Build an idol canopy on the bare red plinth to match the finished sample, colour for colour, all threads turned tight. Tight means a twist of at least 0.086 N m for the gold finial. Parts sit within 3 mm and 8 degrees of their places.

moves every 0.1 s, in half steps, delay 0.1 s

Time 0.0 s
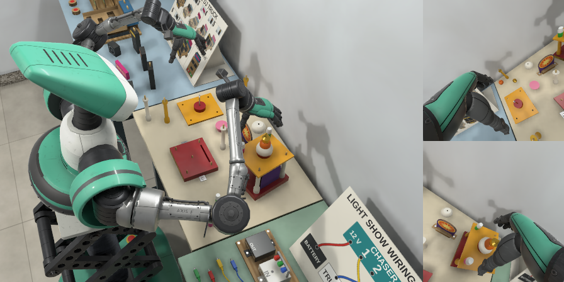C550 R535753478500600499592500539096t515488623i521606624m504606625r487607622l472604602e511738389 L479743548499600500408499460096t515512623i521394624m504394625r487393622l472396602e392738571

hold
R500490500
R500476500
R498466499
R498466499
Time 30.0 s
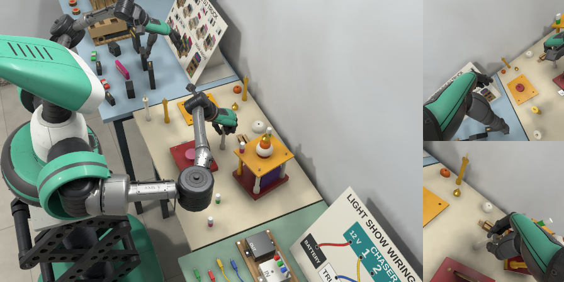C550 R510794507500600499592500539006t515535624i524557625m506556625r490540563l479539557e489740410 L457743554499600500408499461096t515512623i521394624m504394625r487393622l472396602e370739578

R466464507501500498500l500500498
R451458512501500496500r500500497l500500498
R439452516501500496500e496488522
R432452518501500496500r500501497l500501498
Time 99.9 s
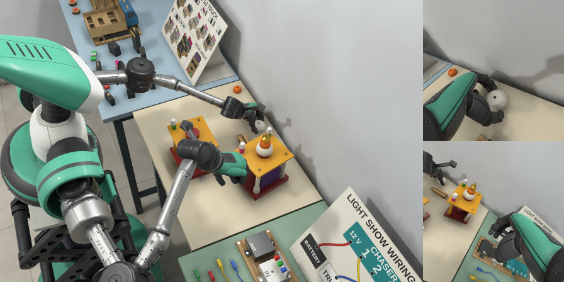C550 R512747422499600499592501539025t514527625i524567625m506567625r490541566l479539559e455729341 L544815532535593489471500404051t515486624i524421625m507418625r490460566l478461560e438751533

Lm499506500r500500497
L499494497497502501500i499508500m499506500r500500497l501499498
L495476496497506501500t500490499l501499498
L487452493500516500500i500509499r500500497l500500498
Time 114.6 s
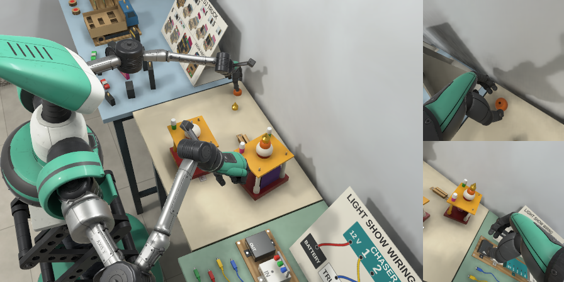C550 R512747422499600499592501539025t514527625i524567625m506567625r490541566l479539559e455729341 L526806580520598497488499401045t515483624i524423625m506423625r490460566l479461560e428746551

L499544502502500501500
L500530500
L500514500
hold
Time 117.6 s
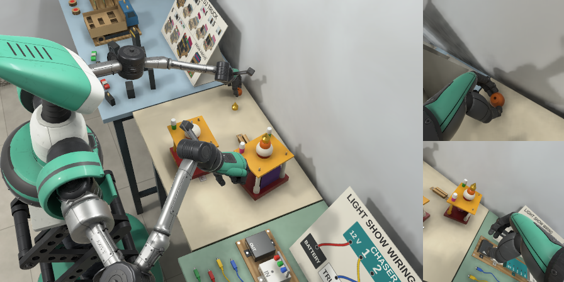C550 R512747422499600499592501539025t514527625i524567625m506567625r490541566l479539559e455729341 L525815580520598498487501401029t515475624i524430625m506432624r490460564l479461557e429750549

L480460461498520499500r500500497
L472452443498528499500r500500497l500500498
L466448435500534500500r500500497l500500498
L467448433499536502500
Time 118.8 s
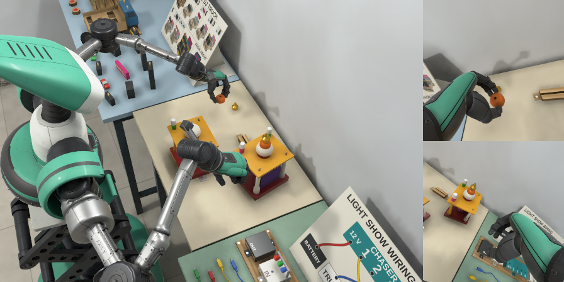C550 R512747422499600499592501539025t514527625i524567625m506567625r490541566l479539559e455729341 L506784539514598485426500433028t515476624i524431626m506433625r490459556l478458551e405738570

L465448430499536502500
L465446430499536502500
L466448428498536499500e492478504
L468448429498536499500
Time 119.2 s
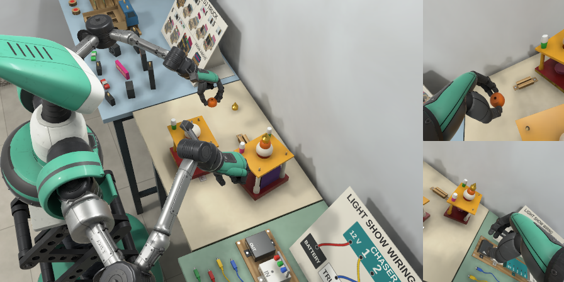C550 R512747422499600499592501539025t514527625i524567625m506567625r490541566l479539559e455729341 L499773523509598482410500456028t515476624i524431626m506433625r490457556l478458551e403734572

L467448431500536500500
L467448431500538500500
L467450431499538502500
L466452428499536502500
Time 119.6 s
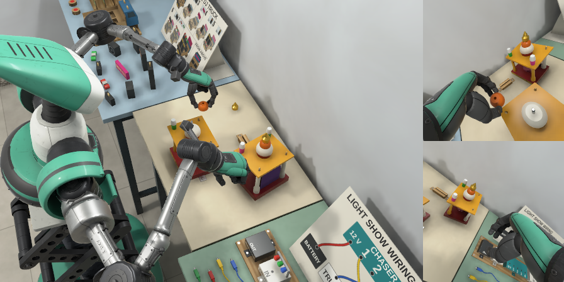C550 R512747422499600499592501539025t514527625i524567625m506567625r490541566l479539559e455729341 L491762508505598479402501482028t515476624i524431626m506433625r490457556l478458551e403730571

L466462428500534500500
L469476434500532500500e516486491
L478502454498524499500t500491498
L489526477497516501500t500492499i500505499m500504499
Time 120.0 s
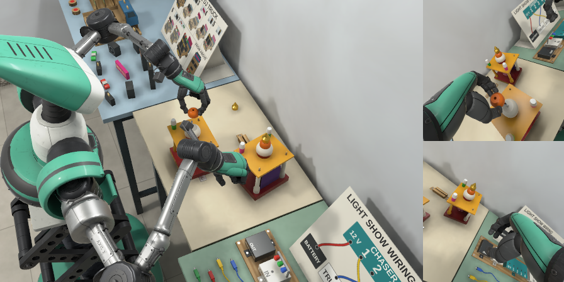C550 R512747422499600499592501539025t514527625i524567625m506567625r490541566l479539559e455729341 L484755493499598479400501507028t515476624i524431626m506433625r490457556l478458551e406727569

L496522492t500493499m500503499
L498508499t500492499
Ll500500501
hold
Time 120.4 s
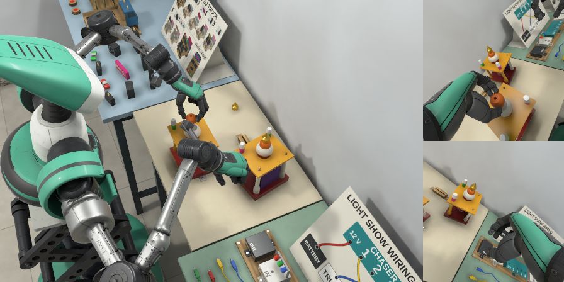C550 R512747422499600499592501539025t514527625i524567625m506567625r490541566l479539559e455729341 L483758491498598478401500512029t514476624i524431626m507433625r490457556l478458551e407729570

hold
hold
L502500501
L504500501
hold
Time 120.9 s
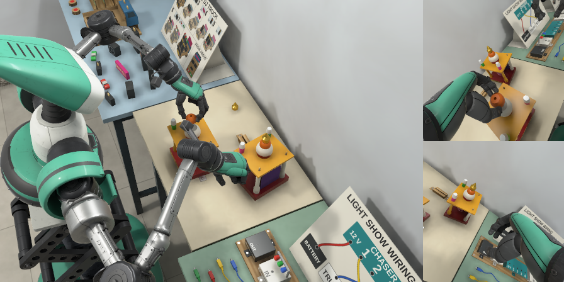C550 R512747422499600499592501539025t514527625i524567625m506567625r490541566l479539559e455729341 L484758491498598478401500512029t514476625i524431626m507433625r490457556l478458551e407729569

hold
hold
L497500501t502492499i499505499
L497504503
L499506504
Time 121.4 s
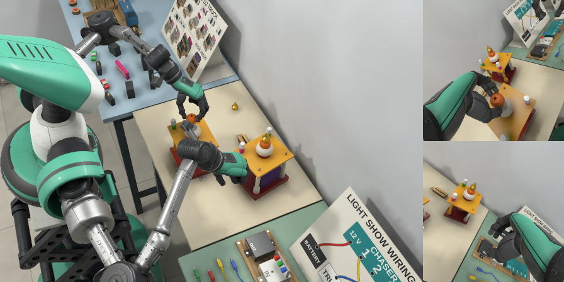C550 R512747422499600499592501539025t514527625i524567625m506567625r490541566l479539559e455729341 L484759492498598478401500512029t515476625i524431626m507433625r490457556l478458551e407729570

L499506502
L500508500
L500510500
L500508500
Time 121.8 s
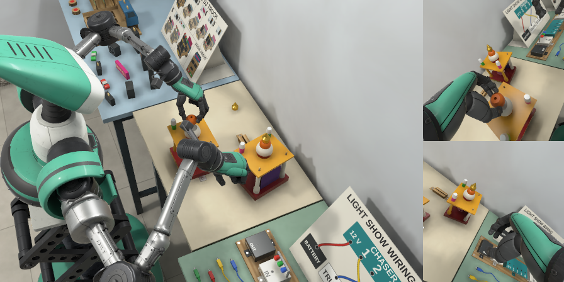C550 R512747422499600499592501539025t514527625i524567625m506567625r490541566l479539559e455729341 L484760492498598478401500512029t515476625i524431626m507433625r490457556l478458551e406730570

hold
hold
hold
L500516500
L500532500499500502500
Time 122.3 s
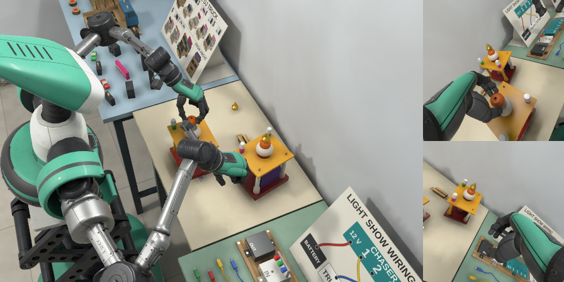C550 R512747422499600499592501539025t514527625i524567625m506567625r490541566l479539559e455729341 L484761492498598478401500512029t515476625i524431626m507433625r490457556l478458551e406730570

L500532500
L500524500
L499514502
hold
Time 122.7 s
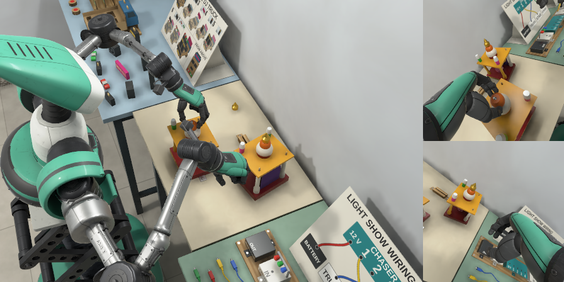C550 R512747422499600499592501539025t514527625i524567625m506567625r490541566l479539559e455729341 L484768492497597478401500512029t515476625i524431626m507433625r490457556l478458551e406733570

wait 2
Lt500494499i499504499m500502500
Lt500498500i500501500m500501500
Lt500501500i500499500m500499500
Lt500501500i500499500m500499500
Lt500502500i500498500m500498500
Lt500502500i500497500m500497500
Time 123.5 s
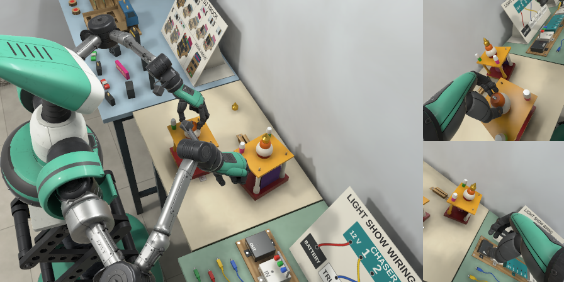C550 R512747422499600499592501539025t514527625i524567625m506567625r490541566l479539559e455729341 L484768492497597478401500512032t515478625i524430626m507432625r490457556l478458551e406733570

Lt500505500i500495500m500494500r500501501l500501501
Lr500501502l500500503
Lt500503499m500496500r500502506l500501504
Lt500500499r500501504
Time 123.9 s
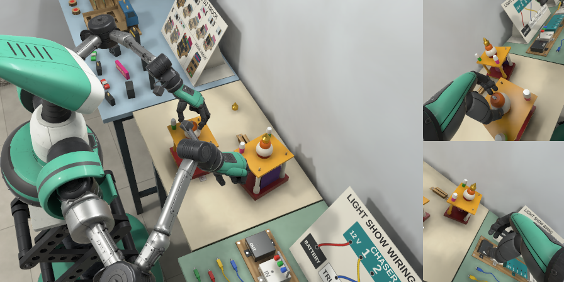C550 R512747422499600499592501539025t514527625i524567625m506567625r490541566l479539559e455729341 L484768492497597478401500512041t515482625i524425626m507426625r490458557l478459553e406733570

Lr500503504l501502505
Lr500502504l501502503
Ll501501503
hold
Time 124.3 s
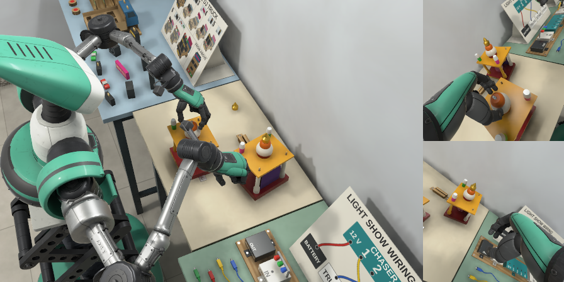C550 R512747422499600499592501539025t514527625i524567625m506567625r490541566l479539559e455729341 L484768492497597478401500512042t515482624i524424626m507425625r490461563l478461558e406733570

L500498500r500499501l501500501
Lr500499501
L500496500r500499501l500500501
L500482500
L500472506500496500500r500500501
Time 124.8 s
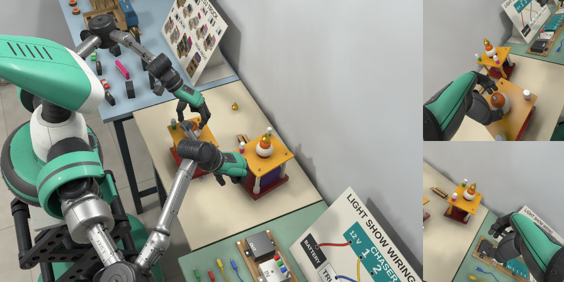C550 R512747422499600499592501539025t514527625i524567625m506567625r490541566l479539559e455729341 L484768492497597478401500512042t515482624i524424626m507425625r490460565l479461559e406733570

L506488532503482503500
L510514561505464504500e480490510
L514536586505452504500
L516546599507444505500
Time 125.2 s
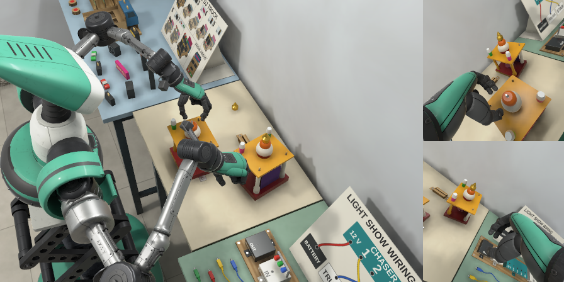C550 R512747422499600499592501539025t514527625i524567625m506567625r490541566l479539559e455729341 L485767502499598480400497493042t515482624i524424626m507425625r490460566l478461560e404731571

L521550601509442505500
L528550599509440505500
L538552594509440505500
L547552589509440505500
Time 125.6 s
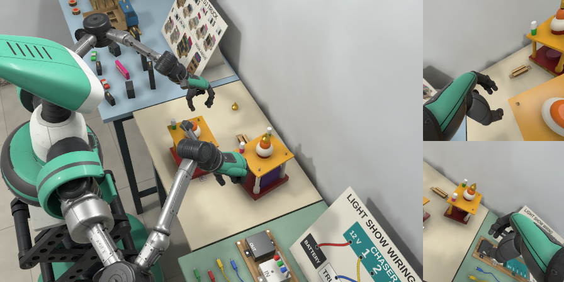C550 R512747422499600499592501539025t514527625i524567625m506567625r490541566l479539559e455729341 L491778524502599486413495451042t515482624i524424626m507425625r490460566l478461560e400734573

L558552582509440505500e551508476
L568552577509442505500e566508464
L577550570509442505500e580514450
L581550563509442505500e588518434
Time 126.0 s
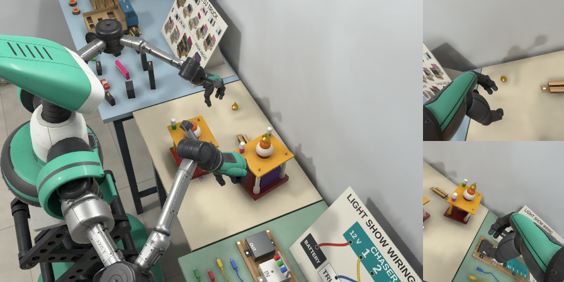C550 R512747422499600499592501539025t514527625i524567625m506567625r490541566l479539559e455729341 L504790542502600492443495418042t515482624i524424626m507425625r490460566l478461560e411736567

L578548555509444505500e588520421
L572540549508450503500e582518413
L553536536506462502500
L536530524506474502500
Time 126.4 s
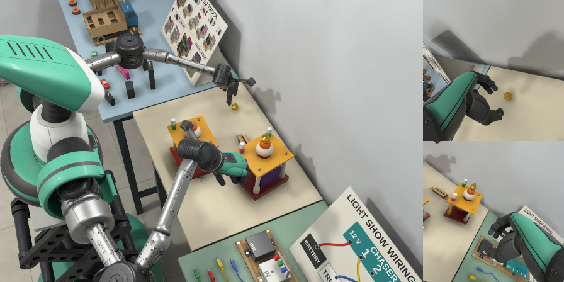C550 R512747422499600499592501539025t514527625i524567625m506567625r490541566l479539559e455729341 L519800555500600498479498402042t515482624i524424626m507425625r490460566l478461560e429740551

L519518511504488499500
hold
hold
hold
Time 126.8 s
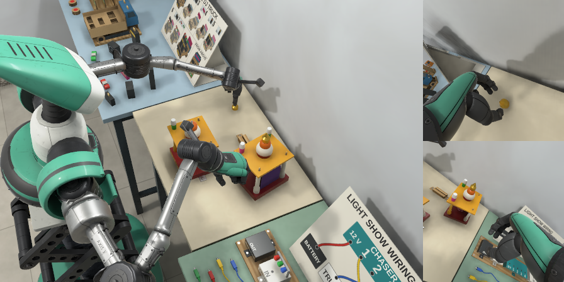C550 R512747422499600499592501539025t514527625i524567625m506567625r490541566l479539559e455729341 L523803557499600500488500401042t515482624i524424626m507425625r490460566l478461560e435742542

hold
L501500498
L499500497
L499500497
hold
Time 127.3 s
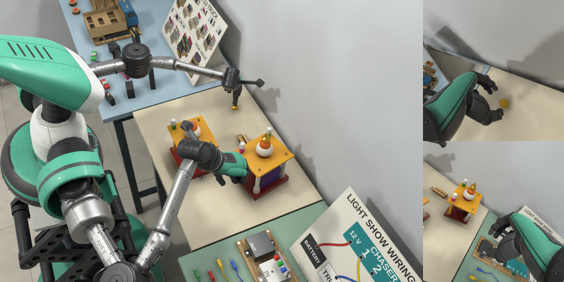C550 R512747422499600499592501539025t514527625i524567625m506567625r490541566l479539559e455729341 L523804557500600500487500401042t515482624i524424626m507425625r490460566l478461560e435742542

hold
L499528502500498500500t500497500i499504499m500503500
L497554501t500496500m500502500r500500499l501500499
L498556499t500499500r500499500l501500500
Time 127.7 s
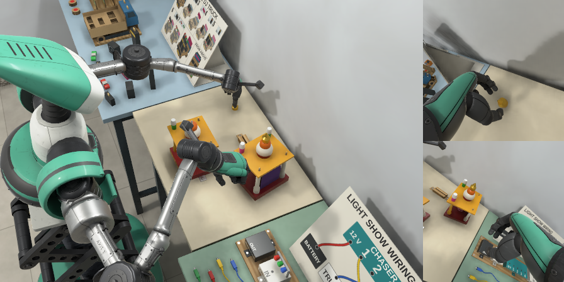C550 R512747422499600499592501539025t514527625i524567625m506567625r490541566l479539559e455729341 L522808557499600500488500401039t515481624i524426625m507426625r490460566l478461560e435744541

L500540500t500499500i500501500m500501500
L500522500t500495499i500502500m500503499r500500499l500500499
L500506500500500500500t500499500i500499500m500501500r499500500l499500500
Lt500495500i500502500m500502500r500500499l500500499
